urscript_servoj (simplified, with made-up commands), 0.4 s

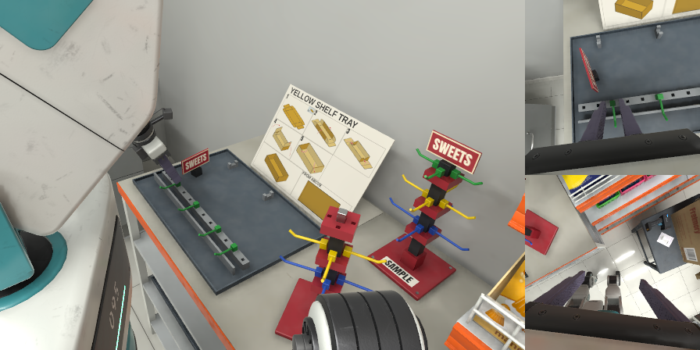R joints 102 40 -78 123 -71 101 -84, 334 -134 276, 0 0 -100, -17 -98 0, 128. L joints 104 134 -110 92 86 -57 -15, 166 727 67, 36 18 -91, 44 -90 0, 30. Torso joints 387. Base. Camera 239 -263 763, 16 80 -58, 99 -17 4
right: servoj([1.7863, 0.6946, -1.3589, 2.1432, -1.2378, 1.7668, -1.4669])
right: rq_move(0)
left: servoj([1.8157, 2.3358, -1.9245, 1.6048, 1.5002, -0.9964, -0.2705])
left: rq_move(196)
set_torso([0.387])
set_base([0.000, 0.000, 0.0000])

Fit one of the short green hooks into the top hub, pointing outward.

left: servoj([1.8467, 2.3243, -2.0046, 1.5716, 1.4918, -0.9384, -0.2834])
left: rq_move(255)
set_base([0.000, 0.000, 0.0002])
